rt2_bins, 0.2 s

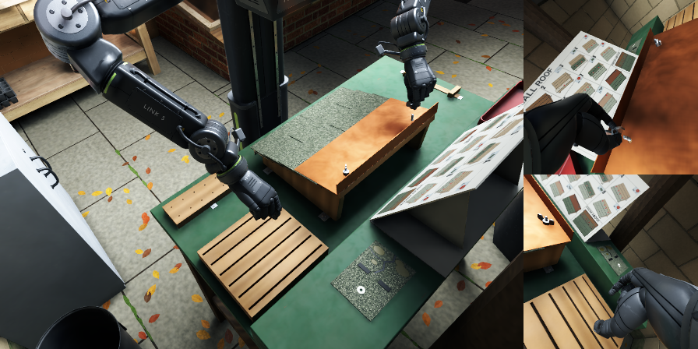R 370 -382 1001, -1 1 -100, 96 29 0, 29, tips 12 10 104, 13 68 105, 5 36 62, -8 34 56, -18 33 50. L 390 140 1000, 19 0 -98, -81 57 -16, 3, tips 13 -28 104, 13 -50 105, 5 -38 53, -9 -36 47, -18 -35 43. Base. Camera 724 -628 1625, -53 38 -76, 65 76 -8

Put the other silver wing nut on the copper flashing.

0 128 128 128 128 128 128 162 128 128 128 128 128 128 128 128 128 128 128 128 128 128 128 129 128 122 128 128 128 255 128 128 128 128 128 128 128 128 128 128 128 128 128 128 128 128 128 128
